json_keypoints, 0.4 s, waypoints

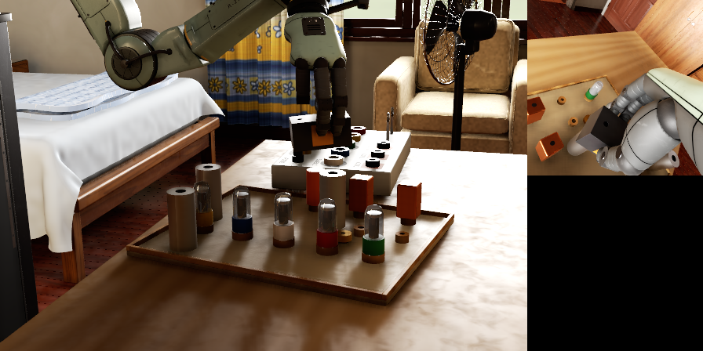R 646 -105 176, 1 0 -100, 35 -94 1, 44, tips 20 24 149, 31 87 150, 9 87 150, -14 52 68. Camera 911 -1252 433, -29 91 -28, 95 30 -2
{"arm": {"points": [644.8, -104.8, 296.3, 634.4, -75.3, 176.1, 656.8, -135.0, 176.5], "thumb": [19.8, 23.6, 148.8], "index": [30.5, 86.5, 150.1], "middle": [8.6, 86.6, 150.0], "ring": [-14.2, 51.6, 67.7]}}

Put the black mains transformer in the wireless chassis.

{"arm": {"points": [657.4, 39.7, 300.1, 640.9, 57.9, 180.1, 675.1, 22.8, 180.1], "thumb": [22.4, 56.0, 140.3], "index": [28.6, 70.5, 146.7], "middle": [7.1, 71.7, 144.7], "ring": [-14.3, 51.6, 67.6]}}
